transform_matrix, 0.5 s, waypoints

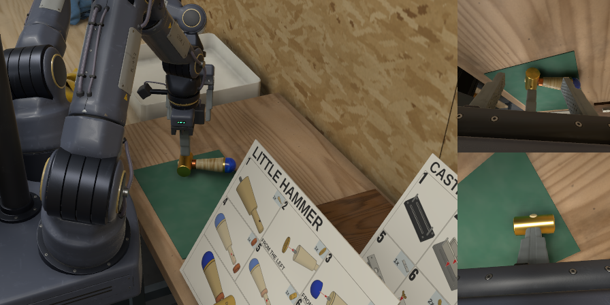R 360 132 58, 0 -1 -100, 46 89 -1, 0. L 405 221 88, -23 -45 -86, 89 -46 0, 80. Base. Camera -95 -1051 917, 36 75 -56, 91 -42 2
right matrix: -0.886 0.463 0.004 0.360 0.463 0.886 -0.008 0.132 -0.007 -0.005 -1.000 0.058; gripper: 0.000
left matrix: 0.400 0.887 -0.232 0.405 0.766 -0.463 -0.446 0.221 -0.503 0.001 -0.864 0.088; gripper: 0.080
base: 0.000 0.000 0.000

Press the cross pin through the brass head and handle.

right matrix: -0.886 0.463 0.004 0.360 0.463 0.886 -0.008 0.132 -0.007 -0.005 -1.000 0.049
